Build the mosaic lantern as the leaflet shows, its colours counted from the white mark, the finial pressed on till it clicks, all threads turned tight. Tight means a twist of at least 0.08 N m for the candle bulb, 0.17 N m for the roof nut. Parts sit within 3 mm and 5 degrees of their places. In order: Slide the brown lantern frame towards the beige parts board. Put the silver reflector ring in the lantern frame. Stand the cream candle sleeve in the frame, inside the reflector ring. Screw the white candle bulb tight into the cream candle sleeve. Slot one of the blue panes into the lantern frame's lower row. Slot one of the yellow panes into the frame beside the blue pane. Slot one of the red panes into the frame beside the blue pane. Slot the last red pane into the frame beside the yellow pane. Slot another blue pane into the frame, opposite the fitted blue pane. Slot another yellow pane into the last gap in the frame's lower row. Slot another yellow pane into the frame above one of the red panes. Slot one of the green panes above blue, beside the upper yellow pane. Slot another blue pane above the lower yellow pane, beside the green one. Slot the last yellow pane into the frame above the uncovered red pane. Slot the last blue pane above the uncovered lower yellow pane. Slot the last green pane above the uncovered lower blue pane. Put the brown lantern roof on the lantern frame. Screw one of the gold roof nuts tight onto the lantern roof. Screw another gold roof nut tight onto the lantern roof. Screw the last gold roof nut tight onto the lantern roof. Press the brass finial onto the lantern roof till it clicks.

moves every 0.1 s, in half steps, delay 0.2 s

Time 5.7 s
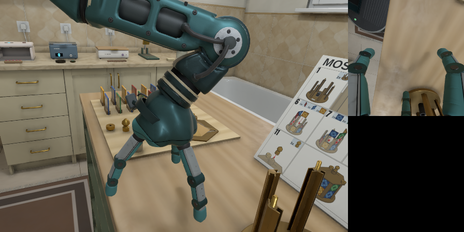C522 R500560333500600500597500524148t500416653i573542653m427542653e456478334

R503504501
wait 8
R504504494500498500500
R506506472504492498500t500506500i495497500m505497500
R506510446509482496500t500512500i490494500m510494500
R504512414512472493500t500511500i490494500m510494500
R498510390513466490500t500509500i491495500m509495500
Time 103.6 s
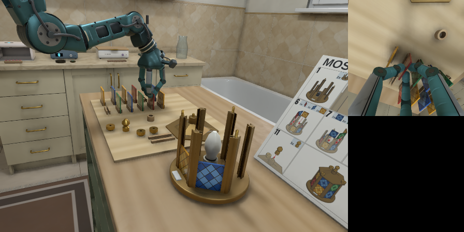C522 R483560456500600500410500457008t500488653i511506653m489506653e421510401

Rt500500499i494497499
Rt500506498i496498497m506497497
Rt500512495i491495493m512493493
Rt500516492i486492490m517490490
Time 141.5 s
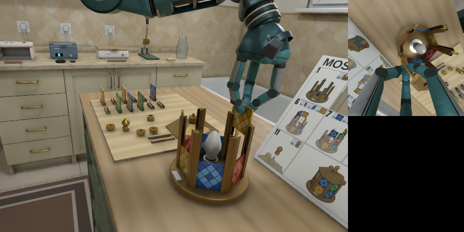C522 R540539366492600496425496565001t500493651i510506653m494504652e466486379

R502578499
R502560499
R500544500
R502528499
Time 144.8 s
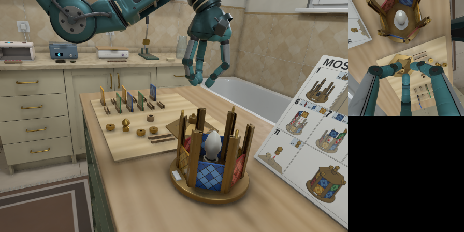C522 R514529397496600497406497535022t500481653i517510652m483510652e444503390

R409522609504464500500
R408522607504466500500
R410522606504466500500
R411522606504466498500
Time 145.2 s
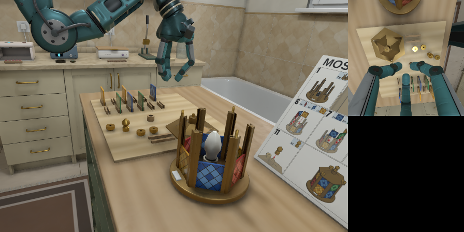C522 R496533419497600498401497510022t500481653i517510652m483510652e429509395

R411522606504464498500
R411522606502466499500
R411524606502466499500
R415528604502466499500
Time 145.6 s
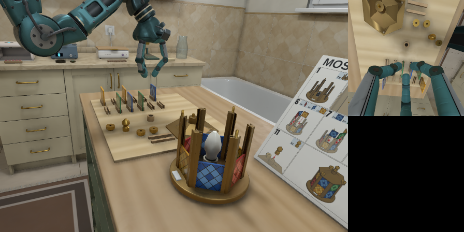C522 R477537441499600498401498485022t500481653i517510652m483510652e419511398

R416534600504466500500
R424550589504470500500
R437568573502476499500
R464578545502486499500
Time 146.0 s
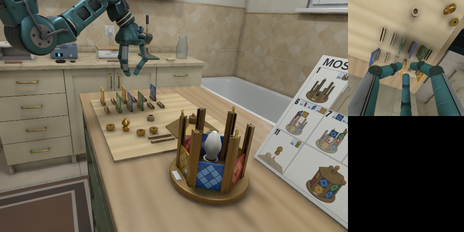C522 R460544461500600499407500462022t500481653i517510652m483510652e414512401

R488576518
R501558502
R502536499
R502518499
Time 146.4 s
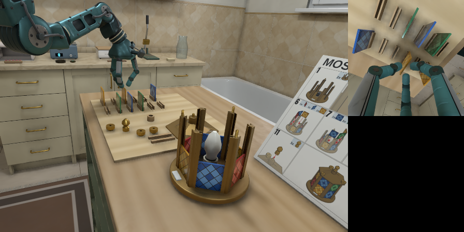C522 R455558467500600499410500456022t500481653i517510652m483510652e411512401

hold
hold
hold
hold
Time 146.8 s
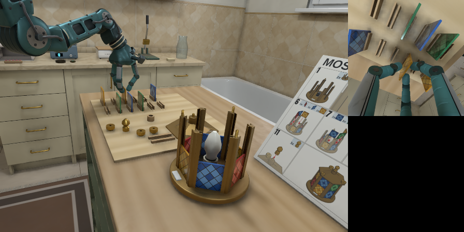C522 R455560467500600500410500457022t500481653i517510652m483510652e411512400

Rt500505500i497498500m504498500
hold
Rt500505500i497498500m504498500
Rt500505500i496498500m504498500
Rt500505500m504498500
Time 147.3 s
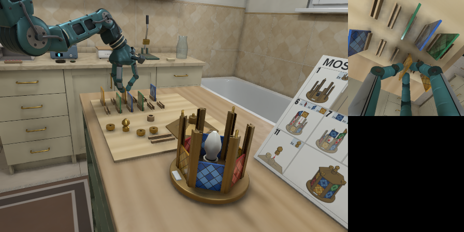C522 R455560467500600500410500457014t500486653i514508652m486508652e411512400

Rt500505500i496498500m504498500
Rt500500499i496498500m501500500
Rt500500499i496497500
Ri495497499
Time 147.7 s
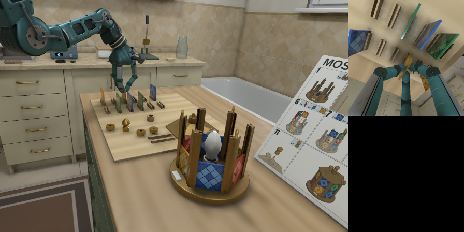C522 R455560467500600500410500457009t500489653i512507653m488507653e411512400

Rt500504498i497498498m504498498
Rt500510496i492495495m510494495
Rt500514493i487492491m516491491
R500484500t500515493i486491491m515491491
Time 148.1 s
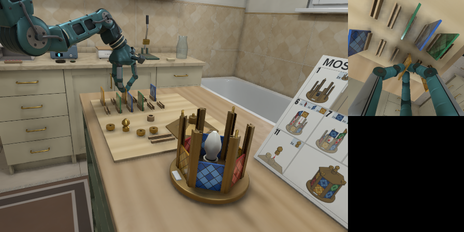C522 R455560467500600500410500457005t500488653i509505652m491505652e411512400

R500452500i486492491m514492491
R510424487500504500500
R526412463498510501500
R547418435498518501500
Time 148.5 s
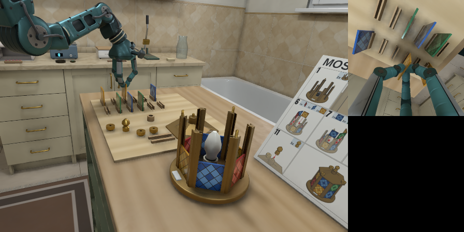C522 R456551466501600500409501458001t500489653i507504651m493504651e412512401

R563434411497526499500
R573452394497530499500
R577464388497532499500
R579468387497532499500
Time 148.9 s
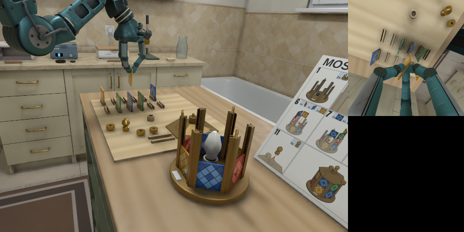C522 R467536449501600500404501473001t500489653i507504651m493504651e415512398

R580470389497532497500
R580472389497532497500
R579474387498532496500
R578474386499532498500
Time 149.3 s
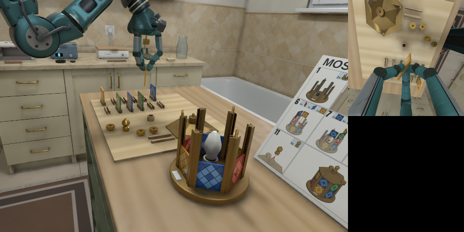C522 R484529426502600499400502495001t500489653i507504651m493504651e422512394

R580472385498532496500
R581472387497534497500
R581474387497534497500
R581474387498532496500
